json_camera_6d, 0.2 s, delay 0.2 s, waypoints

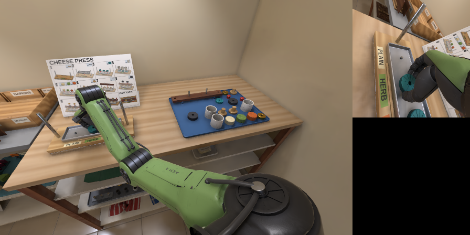R -385 44 612, 3 68 73, -93 -25 28, 43, tips 15 17 124, 24 75 125, 7 75 125, -10 43 56. Base. Head -38 41. Camera 1352, 0 -75 -66
{"arm": {"position": [-0.385, 0.044, 0.612], "rotation": [-0.376, 0.687, -0.621, -0.926, -0.254, 0.279], "gripper": 0.043, "thumb": [0.015, 0.017, 0.124], "index": [0.024, 0.075, 0.125], "middle": [0.007, 0.075, 0.125], "ring": [-0.010, 0.043, 0.056]}, "base": [0.000, 0.000, 0.000], "head": [-0.661, 0.721]}

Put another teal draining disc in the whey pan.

{"arm": {"position": [-0.385, 0.044, 0.612], "rotation": [-0.375, 0.687, -0.623, -0.926, -0.254, 0.278], "gripper": 0.051, "thumb": [0.015, 0.012, 0.125], "index": [0.024, 0.079, 0.125], "middle": [0.007, 0.079, 0.125], "ring": [-0.010, 0.043, 0.056]}, "base": [0.000, 0.000, 0.000], "head": [-0.658, 0.722]}
